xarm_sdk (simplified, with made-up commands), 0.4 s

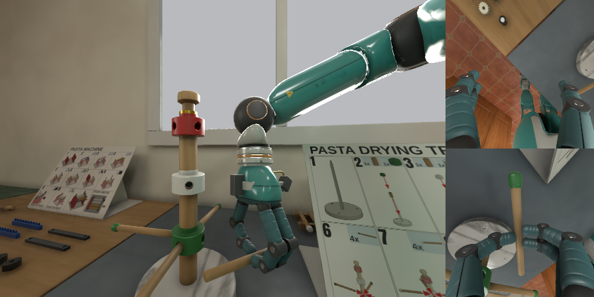R 358 -209 80, -13 9 -99, -99 0 13, 7, tips 0 -14 130, 12 10 131, -12 10 131. L 419 178 189, -1 -1 -100, 0 -100 1, 126, tips 0 75 145, 12 -74 147, -12 -74 147. Base. Head -31 0. Camera 186 -46 255, 86 -51 0, -51 -86 0
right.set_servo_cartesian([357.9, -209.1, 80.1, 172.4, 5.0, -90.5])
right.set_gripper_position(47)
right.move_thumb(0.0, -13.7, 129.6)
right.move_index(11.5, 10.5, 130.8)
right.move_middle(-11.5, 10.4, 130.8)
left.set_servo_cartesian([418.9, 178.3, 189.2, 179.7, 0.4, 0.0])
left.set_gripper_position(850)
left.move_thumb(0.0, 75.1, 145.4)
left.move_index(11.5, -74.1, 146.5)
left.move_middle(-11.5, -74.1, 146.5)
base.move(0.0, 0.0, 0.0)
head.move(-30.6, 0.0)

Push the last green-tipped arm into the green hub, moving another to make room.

right.set_servo_cartesian([350.8, -217.7, 91.2, 165.9, 2.1, -128.7])
right.set_gripper_position(0)
right.move_thumb(0.0, -10.2, 128.0)
right.move_index(11.5, 6.8, 128.8)
right.move_middle(-11.5, 6.7, 128.8)
left.set_servo_cartesian([418.7, 178.4, 189.6, 179.7, 0.4, 0.0])
base.move(-0.1, -0.1, 0.0)
